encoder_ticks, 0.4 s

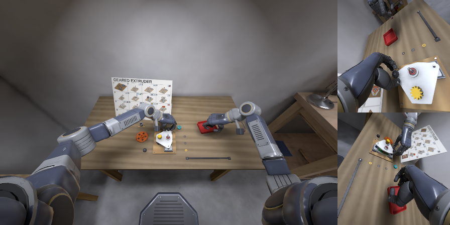R joints 60 42 -63 80 72 -85 -67, 481 -250 127, 0 1 -100, 33 94 1, 11, tips 17 28 106, 17 66 108, 7 44 74, -10 40 66, -22 39 60. L joints 24 57 -88 65 82 -48 -40, 524 1 73, -1 1 -100, -29 96 1, 31, tips 15 -24 124, 24 -70 125, 7 -70 125, -10 -40 66, -21 -40 59. Torso joints 717. Base. Head 0 50. Camera 111 -1 733, 64 0 -77, 0 -100 0
2734,2531,1328,2954,2867,1085,1290,11,17,28,106,17,66,108,7,44,74,-10,40,66,-22,39,60,2319,2698,1045,2788,2980,1505,1594,31,15,-24,124,24,-70,125,7,-70,125,-10,-40,66,-21,-40,59,717,0,0,2048,2048,2617

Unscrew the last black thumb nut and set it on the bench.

2734,2530,1328,2955,2867,1085,1290,11,17,28,107,17,66,107,7,44,74,-10,40,66,-21,39,60,2155,2737,1164,2504,3188,1243,1026,31,15,-24,124,24,-69,125,7,-70,125,-10,-41,66,-21,-40,59,717,0,0,2048,2048,2617
